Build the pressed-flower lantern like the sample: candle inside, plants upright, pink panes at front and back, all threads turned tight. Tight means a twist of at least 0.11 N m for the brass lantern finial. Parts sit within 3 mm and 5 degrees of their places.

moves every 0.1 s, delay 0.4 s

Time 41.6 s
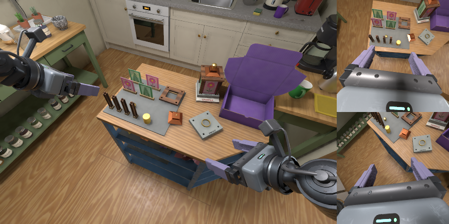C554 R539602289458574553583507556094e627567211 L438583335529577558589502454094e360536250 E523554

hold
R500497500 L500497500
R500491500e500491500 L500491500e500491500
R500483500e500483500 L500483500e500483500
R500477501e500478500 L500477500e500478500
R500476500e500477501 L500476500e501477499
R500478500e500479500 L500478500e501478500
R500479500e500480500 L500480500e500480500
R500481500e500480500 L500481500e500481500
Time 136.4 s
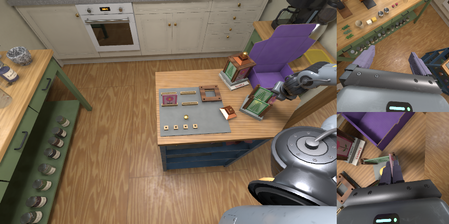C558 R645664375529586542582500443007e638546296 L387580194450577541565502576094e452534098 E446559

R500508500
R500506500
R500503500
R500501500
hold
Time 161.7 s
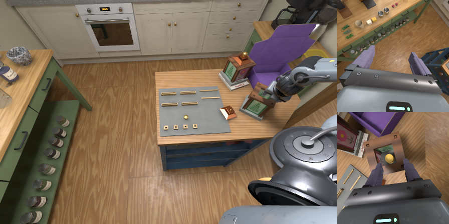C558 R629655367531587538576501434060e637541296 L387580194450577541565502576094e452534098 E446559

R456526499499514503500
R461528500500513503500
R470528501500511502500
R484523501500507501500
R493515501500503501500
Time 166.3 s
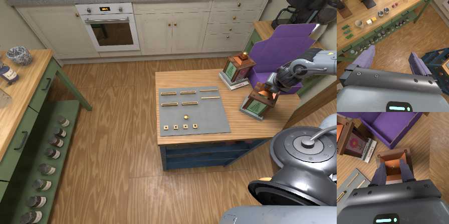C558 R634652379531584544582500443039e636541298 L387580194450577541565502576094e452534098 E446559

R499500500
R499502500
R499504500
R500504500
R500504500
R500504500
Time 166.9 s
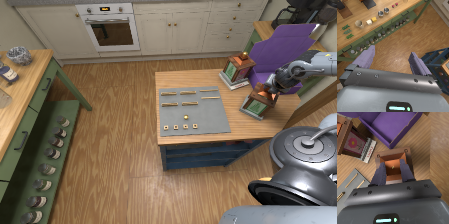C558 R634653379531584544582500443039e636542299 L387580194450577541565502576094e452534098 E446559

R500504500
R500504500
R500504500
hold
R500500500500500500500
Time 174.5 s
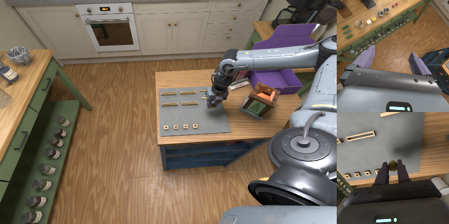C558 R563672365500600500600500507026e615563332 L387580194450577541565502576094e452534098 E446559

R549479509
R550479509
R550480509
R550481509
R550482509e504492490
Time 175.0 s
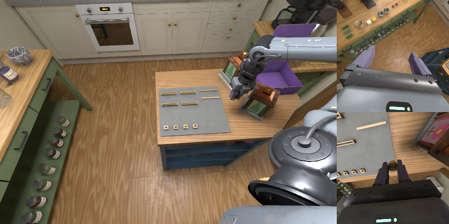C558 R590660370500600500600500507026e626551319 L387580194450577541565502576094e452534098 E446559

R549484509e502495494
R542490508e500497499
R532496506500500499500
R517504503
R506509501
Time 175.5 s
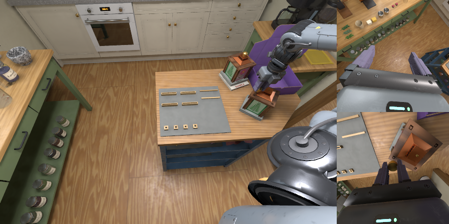C558 R618649375500600500600500507026e630543311 L387580194450577541565502576094e452534098 E446559

hold
hold
R500500500
hold
hold
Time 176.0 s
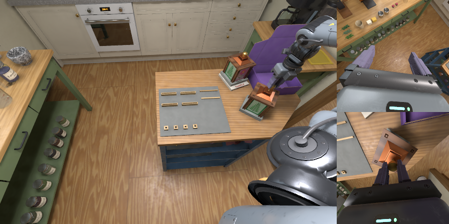C558 R633649378500600500600500507026e629543312 L387580194450577541565502576094e452534098 E446559

R499501501
R499503501
R499505500
R500505500
R500505500
R500504500
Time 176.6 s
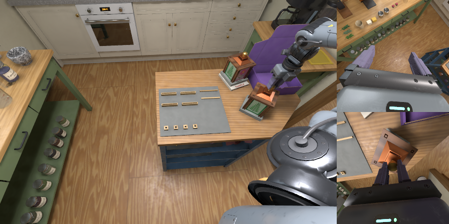C558 R633649378500600500600500507026e629544312 L387580194450577541565502576094e452534098 E446559

R500500500
hold
hold
hold
hold
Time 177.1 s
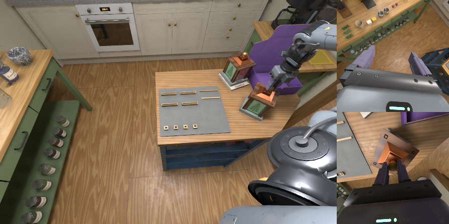C558 R633652378500600500600500507026e629545312 L387580194450577541565502576094e452534098 E446559

hold
R500500500500504500500
R500500500500522500500
R501501500500541500500
R501501500500549500500
R500501500500550500500
R500501500500550500500e506513496
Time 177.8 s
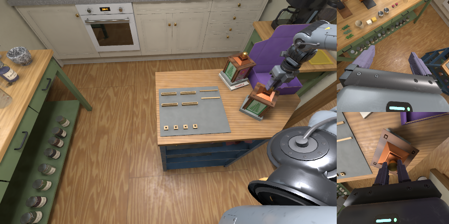C558 R633652378500600500600500504026e629545312 L387580194450577541565502576094e452534098 E446559

R501501500500551500500
R500501500500551500500
R500501500499551500500e504514498
R500501499499551500500
R500501499500551500500e502504498
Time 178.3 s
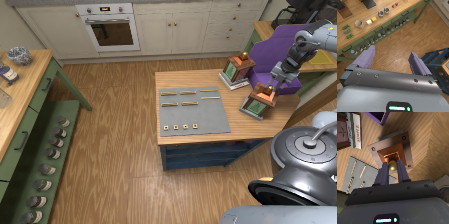C558 R633652378500600500567500426026e632550310 L387580194450577541565502576094e452534098 E446559

R500501500500551500500
R500501500499551500500e499500502
R500501500500550500500
R500501500500550500500e500501500
R500501500500551500500
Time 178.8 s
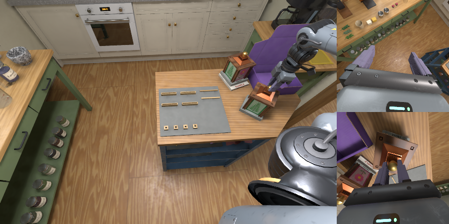C558 R633651378500600500475500403026e634556309 L387580194450577541565502576094e452534098 E446559

R500501500500551500500e499498501
R500501500500551500500
R500501500500551500500e499498501
R500501500500551500500
R500501500500547500500
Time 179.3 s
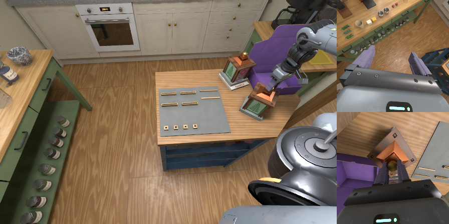C558 R633652378500600500406500466026e635557309 L387580194450577541565502576094e452534098 E446559

R500501500500529500500
R500501500500510500500
hold
hold
R500501500500500500510
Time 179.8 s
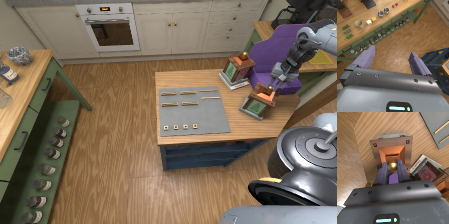C558 R633652378500600500418500557026e635557309 L387580194450577541565502576094e452534098 E446559

R501501500500500500508
R501501500500499500500
hold
hold
hold
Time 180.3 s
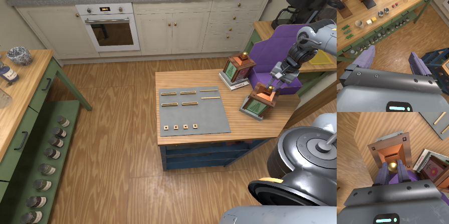C558 R633652378500600500424500565026e635558309 L387580194450577541565502576094e452534098 E446559

R499500500500487500500
R499500500500465500500
R500500500500451500500
R501500500500447500500
R500499500500446500500
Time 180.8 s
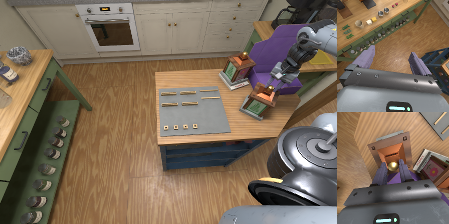C558 R633652378500600500422500562034e635558309 L387580194450577541565502576094e452534098 E446559

R500499500500446500500
R500500500500446500500e496490503
R500500500500446500500
R500500500500446500500
R500500500500447500500
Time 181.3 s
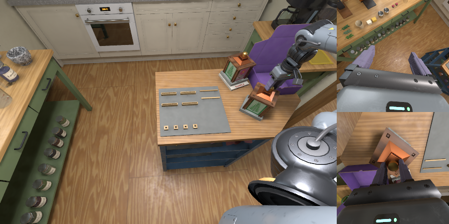C558 R633652378500600500404500473034e633552310 L387580194450577541565502576094e452534098 E446559

R500500500500447500500
R500500500500446500500
R500500500500446500500
R500500500500446500500
R500500500500446500500e492491504
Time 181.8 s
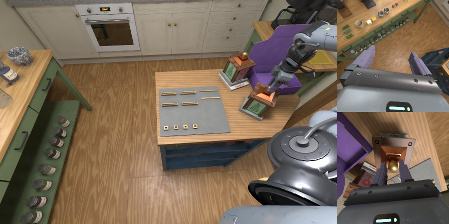C558 R633652378500600500474500403034e630545312 L387581194450577541565502576094e452534098 E446559

R500500500500446501500
R500500500500446501500
R500500500500446500500
R500500500500446500500
R500500500500446500500
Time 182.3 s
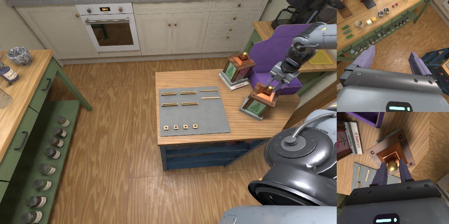C558 R633652378500600500570500429034e625538315 L387580194450577541565502576094e452534098 E446559

R500500500501447500500
R500500500500447501500
R500500500500446500500
R500500500500446500500e488494507
R500500500500446500500
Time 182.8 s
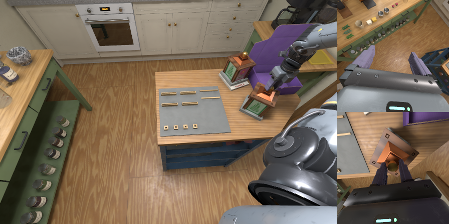C558 R633652378500600500597500524034e618532319 L387580194450577541565502576094e452534098 E446559

R500500500500446501500
R500500500500459501500
R501500500500481500500
hold
hold
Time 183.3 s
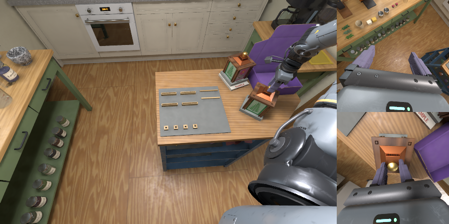C558 R633652378500600500528500596034e610529324 L387580194450577541565502576094e452534098 E446559

R500499500500500500485
hold
R500500500
hold
hold
hold
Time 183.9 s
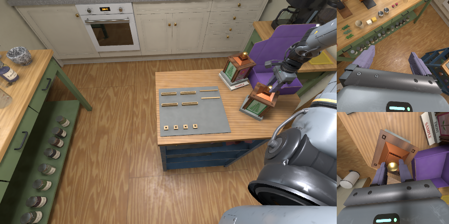C558 R633652378500600499501501600034e607528326 L387580194450577541565502576094e452534098 E446559

hold
hold
R500500500500513500504
R500500500500535500500
R500500500500549500500
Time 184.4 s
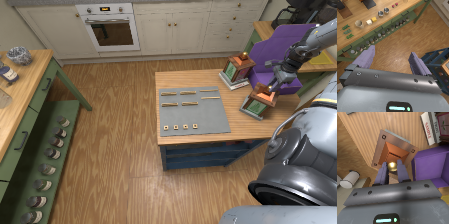C558 R633652378500600499501501600026e607528326 L387580194450577541565502576094e452534098 E446559

R500500500500553500500
R500500500500554500500
R500500500500554499500
R500500500500554499500
R500500501500554500500e516511491
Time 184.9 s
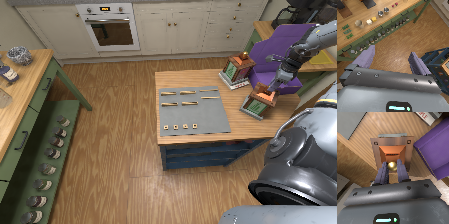C558 R633652378500600500554501584026e610529324 L387580194450577541565502576094e452534098 E446559

R500500500500554500500
R500500500500554500500
R500500500500553499500
R500500500499554499500
R500500500500554500500
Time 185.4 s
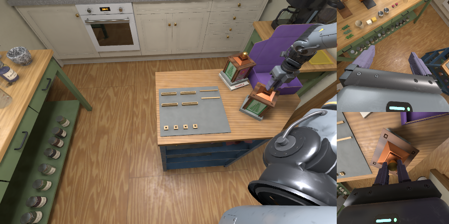C558 R633652378499600500600501496026e619533319 L387580194450577541565502576094e452534098 E446559

R500501500500554500500
R500500500500554500500
R500500500499554500500
R500500500499553500500
R500500500499554500500e509515495
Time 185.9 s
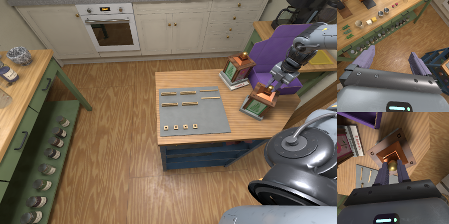C558 R633652378500600500548500412026e625539315 L387580194450577541565502576094e452534098 E446559

R501500500500554500500
R500501500500554500500
R500500500499554500500
R500500500499554500500
R500500500500554500500
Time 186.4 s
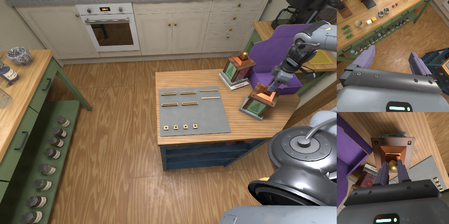C558 R633652378500600500449500414026e630546312 L387580194450577541565502576094e452534098 E446559

R500500499500554500500
R500500499500554500500
R500500500500554500500e505516496
R500500500500541501500
R500500500500519501500
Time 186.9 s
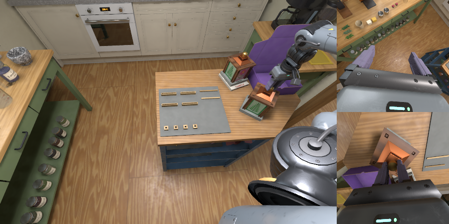C558 R633652378500600500400500500026e633553310 L387580194450577541565502576094e452534098 E446559

R500500500500505500500
hold
hold
hold
R500500500500500500510
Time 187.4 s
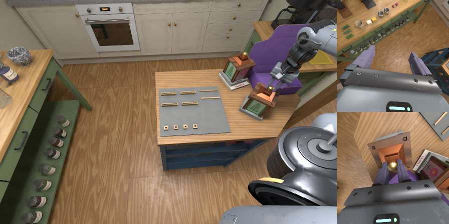C558 R633652378500600500423500564026e635559309 L387580194450577541565502576094e452534098 E446559

R500500500500500500508
hold
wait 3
R500500500500488500500
R500500500500466500500
R500500500500451500500
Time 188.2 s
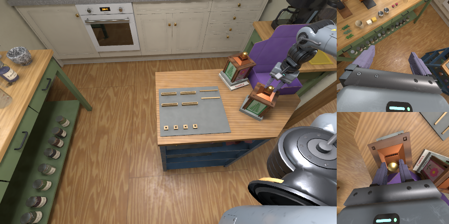C558 R633652378500600500423500564034e635558309 L387580194450577541565502576094e452534098 E446559

R500500500500446500500
R500500500500446501500
R500500500500446501500
R500500500500446500500
R500500500500446500500
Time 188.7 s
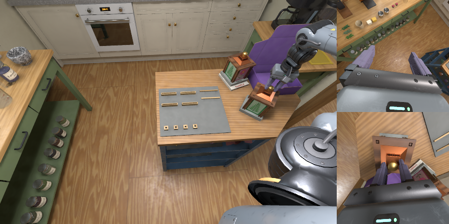C558 R633652378500600500403500525034e634555309 L387580194450577541565502576094e452534098 E446559

R500500500500446500500e495490503
R500500500501446500500
R500500500500446500500
R500500500500446500500
R500500500500447500500
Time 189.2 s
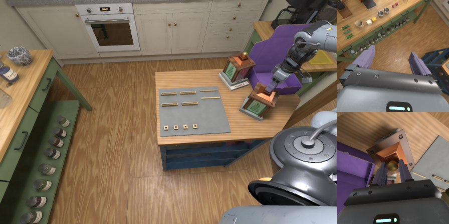C558 R633652378500600499430499429034e631548312 L387580194450577541565502576094e452534098 E446559

R501500500500447500500
R500500500500446500500
R499500500500446500500
R500500500500446501500e492491504
R500500500500446501500
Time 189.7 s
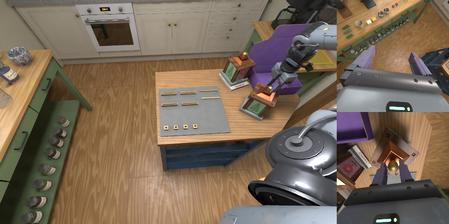C558 R633652378500600499525499403034e627541314 L387580194450577541565502576094e452534098 E446559

R501500500501447500500
R500500500501447500500
R500499500500446500500
R500499500500446500500
R500500500500446500500
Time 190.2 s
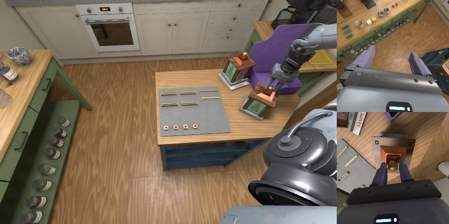C558 R633652378500600499596500473034e621535318 L387580194450577541565502576094e452534098 E446559

R500501500500446500500
R500500500500446501500
R500500500500446501500e488496507
R500500500500459500500
R499500500500481500500
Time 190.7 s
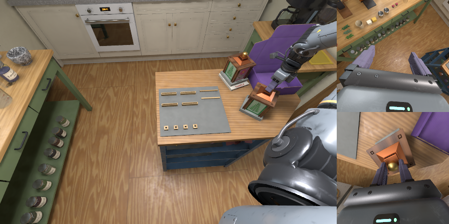C558 R633652378500600500572500569034e613530322 L387580194450577541565502576094e452534098 E446559

hold
hold
R501500500500500500485
hold
hold
